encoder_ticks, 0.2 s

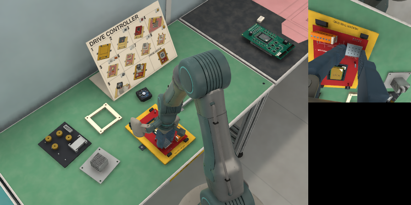R joints 15 27 131 18 25 -36, 412 -70 41, -1 13 -99, -8 99 13, 37. Torso joints 175. Base. Camera -120 407 1273, 46 -38 -80, -63 -78 1
2219,2360,3542,2248,2327,1643,37,175,0,0,2048

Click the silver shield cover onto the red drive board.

2217,2372,3544,2257,2314,1634,28,175,0,0,2048
